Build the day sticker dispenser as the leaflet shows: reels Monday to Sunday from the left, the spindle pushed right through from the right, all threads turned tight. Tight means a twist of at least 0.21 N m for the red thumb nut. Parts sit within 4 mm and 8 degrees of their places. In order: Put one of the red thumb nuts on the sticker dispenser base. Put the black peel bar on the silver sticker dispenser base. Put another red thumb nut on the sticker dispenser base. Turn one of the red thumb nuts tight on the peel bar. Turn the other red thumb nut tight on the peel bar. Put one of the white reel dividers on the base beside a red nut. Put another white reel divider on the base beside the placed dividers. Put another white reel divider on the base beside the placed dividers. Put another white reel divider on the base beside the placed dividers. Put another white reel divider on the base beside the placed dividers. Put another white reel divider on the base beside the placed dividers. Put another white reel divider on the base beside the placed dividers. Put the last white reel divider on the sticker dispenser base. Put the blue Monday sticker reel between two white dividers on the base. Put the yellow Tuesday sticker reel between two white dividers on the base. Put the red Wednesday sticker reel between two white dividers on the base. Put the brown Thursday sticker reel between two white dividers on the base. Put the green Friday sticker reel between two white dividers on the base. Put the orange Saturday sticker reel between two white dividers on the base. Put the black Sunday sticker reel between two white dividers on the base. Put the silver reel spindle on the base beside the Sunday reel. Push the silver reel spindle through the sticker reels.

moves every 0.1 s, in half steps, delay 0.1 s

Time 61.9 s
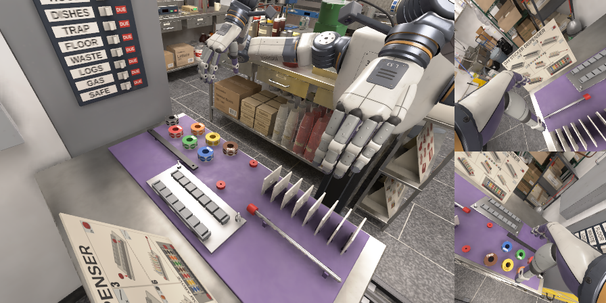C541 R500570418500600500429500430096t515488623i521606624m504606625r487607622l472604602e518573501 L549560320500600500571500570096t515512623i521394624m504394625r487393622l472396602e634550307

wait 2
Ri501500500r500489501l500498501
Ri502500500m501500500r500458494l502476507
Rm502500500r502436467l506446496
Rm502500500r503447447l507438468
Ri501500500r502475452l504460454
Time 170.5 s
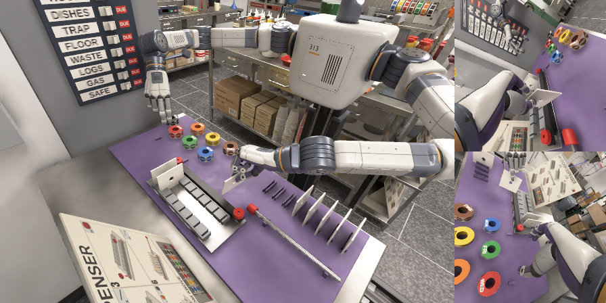C541 R453605415499600500521500402072t515503624i523590625m507590626r490540566l479539560e476568513 L506615354446584495566539436000t515460624i517446625m507456564r491459557l479459552e625579335

L382496497520496523500
L382496497520496523500m500499499r500498499e398564553
L400506496518498519500e407554556
L430526496511498514500e434544549
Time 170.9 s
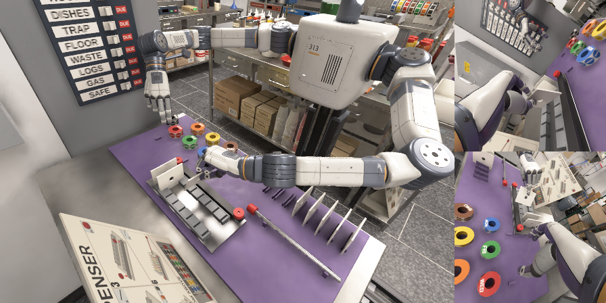C541 R453605415499600500521500402072t515503624i523590625m507590626r490540566l479539560e476568513 L482614354435576506561557444000t515460624i516446626m507455563r490458556l478458551e605591345

L463534499505498507500e462536535
L484522499503498504500e483520519
L496508499
hold
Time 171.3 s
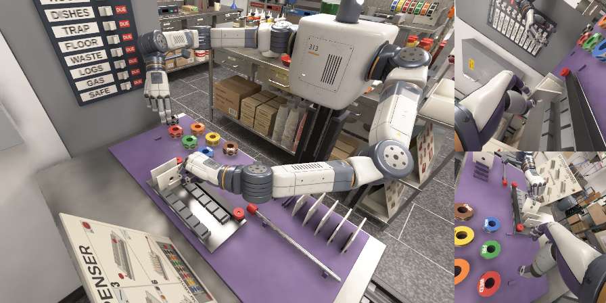C541 R453605415500600500521500402072t515503624i523590625m507590626r490540566l479539560e476568513 L475619354432572509558562447000t515460624i516446626m507455562r490457556l478458551e600596349

hold
hold
hold
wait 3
L500508498502498502500
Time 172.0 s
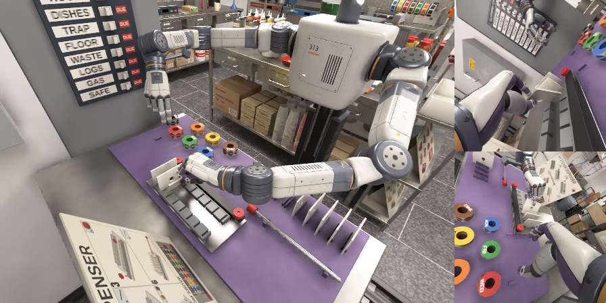C541 R453605415500600500521500402072t515503624i523590625m507590626r490540566l479539560e476568513 L475619354432572509558562447000t515460624i516446626m507455562r490457556l478458551e600596349

L501516496502496502500
L502518498502496500500
L502508498
L502506500
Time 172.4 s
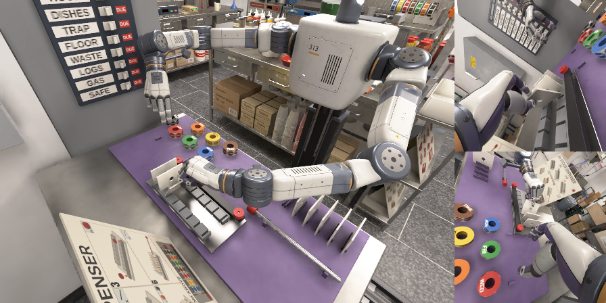C541 R453605415500600500521500402072t515503624i523590625m507590626r490540566l479539560e476568513 L475622353431572508559563449000t515460624i516446626m507455562r490457556l478458551e600598350

L502506500
L502506498
L502504498
L502504498
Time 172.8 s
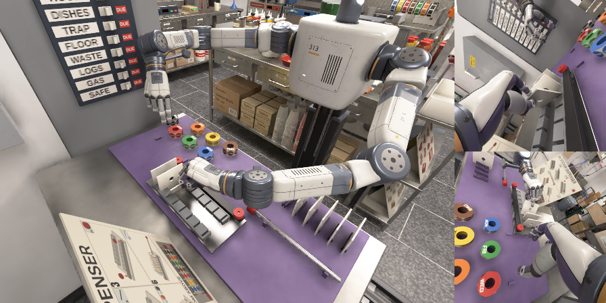C541 R453605415500600500521500402072t515503624i523590625m507590626r490540566l479539560e476568513 L475623353431572508559562449000t515460624i516446626m507455562r490457556l478458551e601599350

L504502497
L502502498
L500502500498500498500
L493498507490500492500
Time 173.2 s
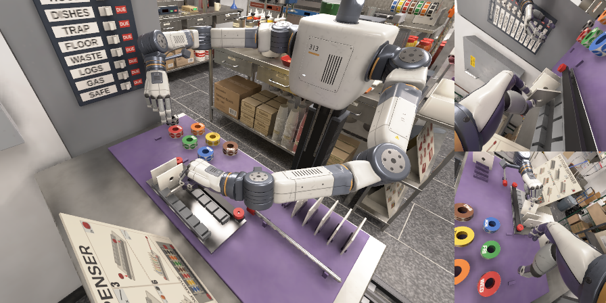C541 R453605415500600500521500402072t515503624i523590625m507590626r490540566l479539560e476568513 L476624352431572508560562449000t515460624i516446626m507455562r490457556l478458551e601599350

L488492512481500483500
L485492517475500476500
L483494517475500474500e469418485
L483496517475500474500
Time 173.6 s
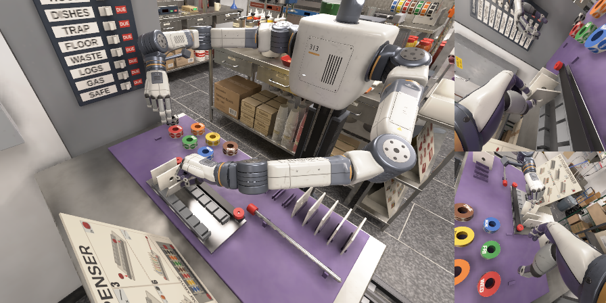C541 R453605415500600500521500402072t515503624i523590625m507590626r490540566l479539560e476568513 L473622355442581497567545441000t515460624i516446626m507455562r490457556l478458551e597587347

L484498515475500476500
L490500510483500485500
hold
L500500498500500498500
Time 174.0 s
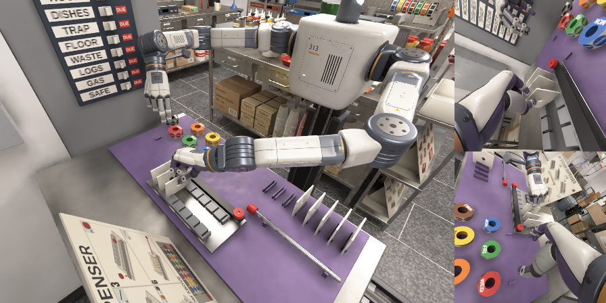C541 R453605416500600500521500402072t515503624i523590625m507590626r490540566l479539560e476568513 L471622357451586487571531437000t515460624i516446626m507455562r490457556l478458551e592577348

L502500498
hold
L496502503495500495500
L491504508488500488500t503492497
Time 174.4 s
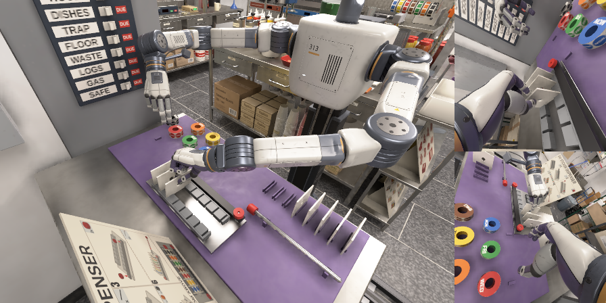C541 R453605415500600500521500402072t515503624i523590625m507590626r490540566l479539560e476568513 L471622357452587487571529436000t515460624i516446626m507455562r490457556l478458551e591576348

L488508512483500483500
L490510510483500483500
L491510508488500488500
hold
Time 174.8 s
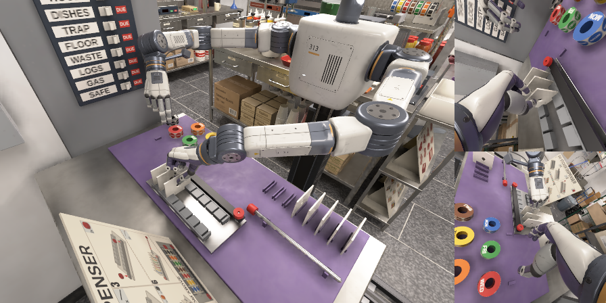C541 R453605416500600500521500402072t515503624i523590625m507590626r490540566l479539560e476568513 L470624358462590477574515434000t515461624i516446626m507455562r490457556l478458551e585571351

L500504500498500498500
hold
hold
hold
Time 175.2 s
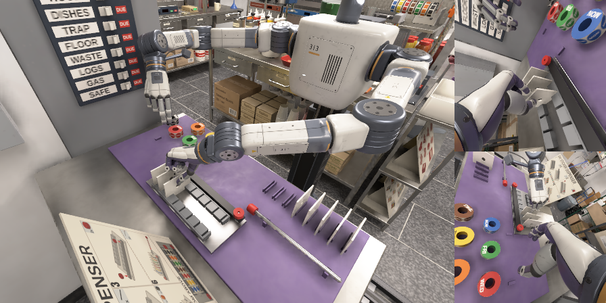C541 R453605415500600500521500402072t515503624i523590625m507590626r490540566l479539560e476568513 L470625358462590476574513434000t515460624i516446626m507455562r490457556l478458551e584570352

Lt502493498i501507497
Lt500498499i500502499
Lt500501500i500499500
Lt500503500i500497500
Lt501505500i500495500
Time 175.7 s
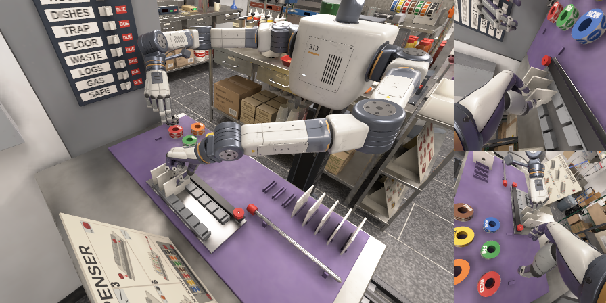C541 R453605415500600500521500402072t515503624i523590625m507590626r490540566l479539560e476568513 L470625358462590476574513434000t515462624i516445626m507455562r490457556l478458551e584570352

hold
Lt500502500i499496500m500500502r500501502l500501501
Lt500501500m500503504r500503503l500500503
L500494500m500502507r500501505l500501504
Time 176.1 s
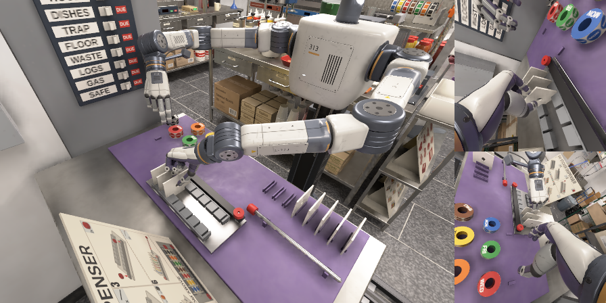C541 R453605415500600500521500402072t515503624i523590625m507590626r490540566l479539560e476568513 L470625358462590476574513434003t515466624i516440625m507455563r490458557l478459552e584570352

L506466501t500501500i500499500m500503506r500501503e504472491
L518440499t500501501m499500507r500500502l501503504e523448480
L555444492498500498500r500499504l501502503e551444458
L594468489497502496500m500499504r500500504l501501503e583456444
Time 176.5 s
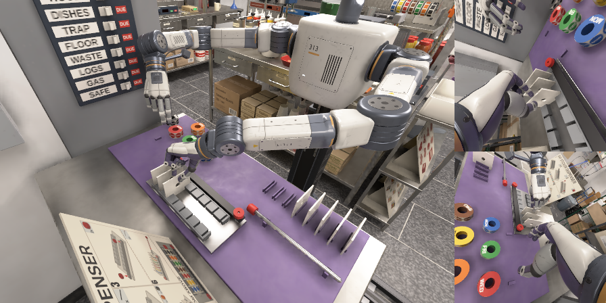C541 R453605415500600500521500402072t515503624i523590625m507590626r490540566l479539560e476568513 L471619358462589476574514434003t515466624i516439625m507458570r490459561l478460556e586565350

L617490485497502496500e603464440
L621496486497502496500m500499501l500500502e606468448
L621504486499502494500r500501501e604472459
L620502488499504494500r500501501
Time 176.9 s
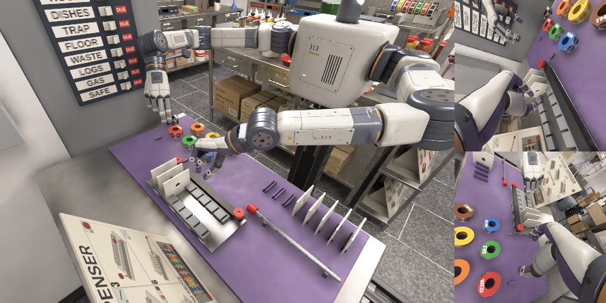C541 R453605415500600500521500402072t515503624i523590625m507590626r490540566l479539560e476568513 L495615356464590474573510433004t515467625i516439625m506457574r490459565l479461559e610555337

L620504488497504494500r500501501
L621502486497502494500r500500501
L621504486497502494500e609492486
L621504486497502494500e613494494
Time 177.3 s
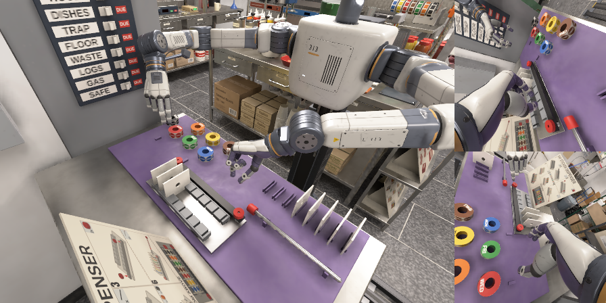C541 R453605415500600500521500402072t515503624i523590625m507590626r490540566l479539560e476568513 L518615353466590473572507431005t515467625i516439625m506456574r490460566l479461560e631553333

L621502486497504494500e616498501
L619504486e616508509
L618502487499502494500
L616508487497502494500
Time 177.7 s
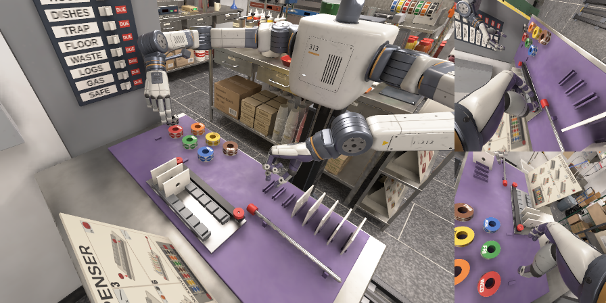C541 R453605415500600500521500402072t515503624i523590625m507590626r490540566l479539560e476568513 L542615350467590472571504430005t515467625i516439625m506456574r490460566l479461560e655554334

L596522489497502494500
L570542491
L536554495
L514556497500502498500
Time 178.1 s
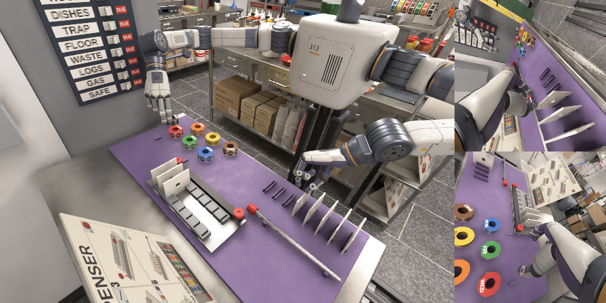C541 R453605416500600500521500402072t515503624i523590625m507590626r490540566l479539560e476568513 L559619349469591471571501429005t515467625i516439625m506456574r490460566l479461560e668557337

L502536500
hold
hold
hold
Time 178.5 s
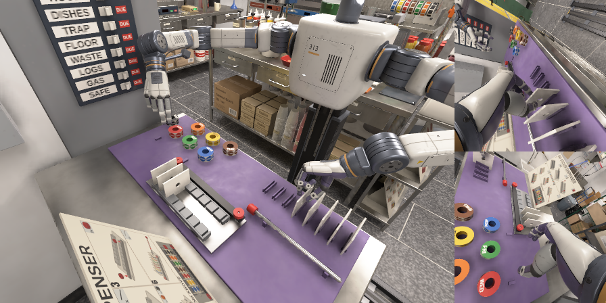C541 R453605415500600500521500402072t515503624i523590625m507590626r490540566l479539560e476568513 L561627348470591471570500429005t515467625i516439625m506456574r490460566l479461560e668559338

Lt500494500i500505500
hold
Lt500494500
Lt500494500i501505500
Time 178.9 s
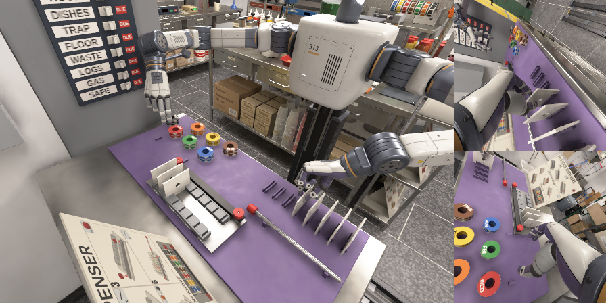C541 R453605415500600500521500402072t515503624i523590625m507590626r490540566l479539560e476568513 L561627348470591471570500429000t515462625i516443626m506456574r490460566l479461560e668559338

Li501505500
Lt500497499i500502499
Lt501493497i501506497m500500499r500500499l500500499
Lt501489496i502509496m500500497r500500497l501500497
